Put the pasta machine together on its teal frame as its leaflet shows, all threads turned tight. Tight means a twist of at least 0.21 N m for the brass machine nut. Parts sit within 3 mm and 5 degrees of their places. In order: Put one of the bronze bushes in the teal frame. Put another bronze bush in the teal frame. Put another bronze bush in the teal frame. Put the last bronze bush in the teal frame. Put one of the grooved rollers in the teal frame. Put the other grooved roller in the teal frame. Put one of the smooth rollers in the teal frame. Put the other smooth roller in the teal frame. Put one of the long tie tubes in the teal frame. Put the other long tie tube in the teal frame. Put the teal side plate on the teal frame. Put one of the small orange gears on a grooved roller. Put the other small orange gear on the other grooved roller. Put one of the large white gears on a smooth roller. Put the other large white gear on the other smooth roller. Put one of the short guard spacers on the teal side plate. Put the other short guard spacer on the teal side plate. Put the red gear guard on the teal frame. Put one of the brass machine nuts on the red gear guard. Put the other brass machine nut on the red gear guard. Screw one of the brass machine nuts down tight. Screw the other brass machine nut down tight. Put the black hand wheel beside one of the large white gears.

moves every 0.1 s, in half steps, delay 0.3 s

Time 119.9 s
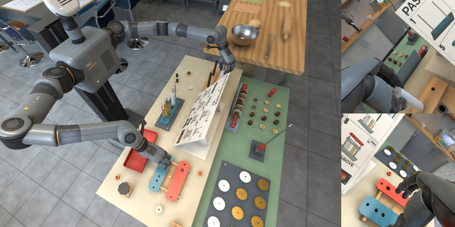C557 R476682302499600500590501455070t517503624i528590625m506590624r484590621e366610304 L575674439499600501434499575017t517470623i525436625m506437625r486442621e480633495

L447472475500510500500
L432468465500508500500
L420466458500508500500
L415466452499506502500
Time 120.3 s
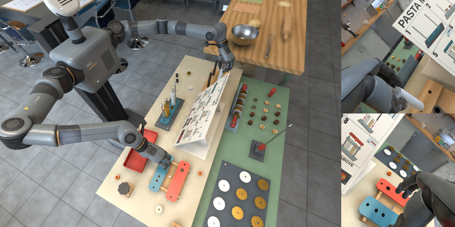C557 R476682302499600500590501455070t517503624i528590625m506590624r484590621e366610304 L569669435500600501440499580017t517470623i525436625m506437625r486442621e479632500

L413468446499504502500
L417472441
L418474439e501486503
L417474437501502503500
